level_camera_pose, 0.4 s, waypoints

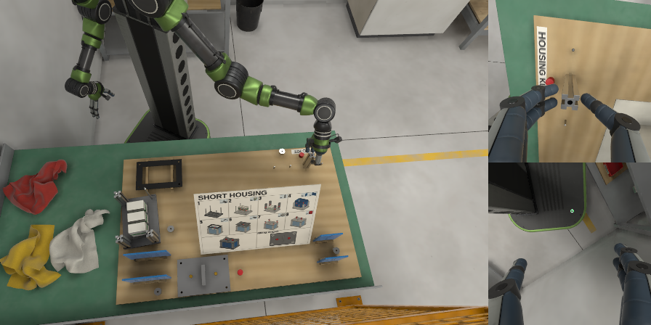R -636 1398 938, 0 100 0, -41 0 -91, 126, tips 0 -75 146, 12 74 147, -12 74 147. L 348 1119 544, 0 100 0, 11 0 -99, 34, tips 0 26 146, 12 -25 147, -12 -25 146. Base. Camera 2075, 6 91 41, 100 -7 0
R341850485500600500459500409126t500500500i500500500m500500500 L587780386500600500511500401034t500500500i500500500m500500500 B500500500

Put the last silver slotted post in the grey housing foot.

R341850484 L587781386500600500512500401019t500492500i500508500m500508500
